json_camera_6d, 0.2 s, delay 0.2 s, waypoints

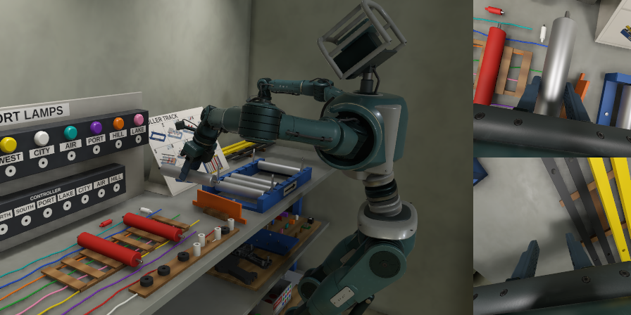R 128 -144 2014, -3 96 27, -68 -22 70, 44. L -150 52 1279, -41 79 45, 51 -21 83, 37. Base. Camera 1365, 4 -96 -27
{"right": {"position": [0.128, -0.144, 2.014], "rotation": [-0.733, 0.158, -0.662, -0.680, -0.218, 0.701], "gripper": 0.044}, "left": {"position": [-0.150, 0.052, 1.279], "rotation": [-0.756, -0.571, 0.321, 0.511, -0.208, 0.834], "gripper": 0.037}, "base": [0.000, 0.000, 0.000]}

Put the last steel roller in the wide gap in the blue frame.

{"right": {"position": [0.128, -0.144, 2.014], "rotation": [-0.739, 0.147, -0.658, -0.673, -0.222, 0.706], "gripper": 0.044}, "left": {"position": [-0.087, 0.032, 1.358], "rotation": [-0.755, -0.570, 0.324, 0.515, -0.209, 0.832], "gripper": 0.024}, "base": [0.000, 0.000, 0.000]}
